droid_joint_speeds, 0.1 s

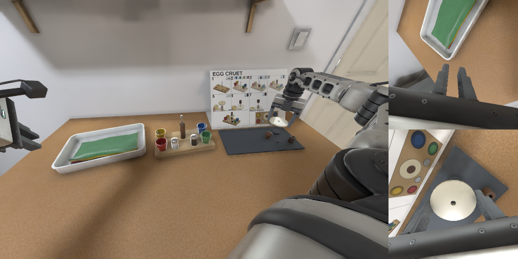R joints 84 91 -87 60 -88 88 -140, 297 -688 80, 0 0 -100, -95 -31 0, 79. L joints 119 37 -107 104 -95 73 -21, 522 135 221, 50 0 -87, -87 0 -50, 18. Torso joints 346. Base. Head -35 38. Camera 111 -50 432, 64 -46 -61, -58 -81 0

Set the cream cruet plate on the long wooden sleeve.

[0.11, 0.04, 0.21, 0.43, -0.15, 0.28, 0.74, 0.33, 0.00, 0.00, 0.00, 0.00, 0.00, 0.00, 0.00, 0.84, 0.000, 0.000, 0.000, 0.00, 0.00, 0.00]
